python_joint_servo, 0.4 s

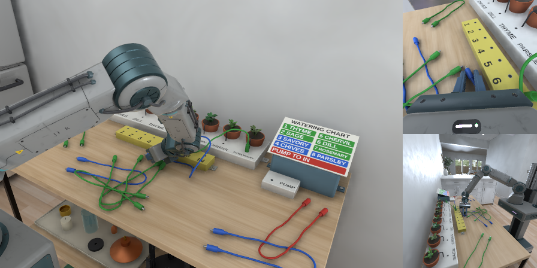R joints 41 62 31 93 34 43 53, 621 -18 16, 20 74 -64, 97 -25 1, 18. Torso joints 428. Base. Camera -75 -588 625, 75 42 -51, 51 -86 4
arm.servo_j([0.716, 1.087, 0.543, 1.618, 0.585, 0.742, 0.927])
arm.gripper.move(0.018)
torso.move(0.428)
base.move(0.000, 0.000, 0.000)

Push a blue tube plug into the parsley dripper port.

arm.servo_j([0.715, 1.089, 0.545, 1.620, 0.586, 0.737, 0.925])
arm.gripper.move(0.000)
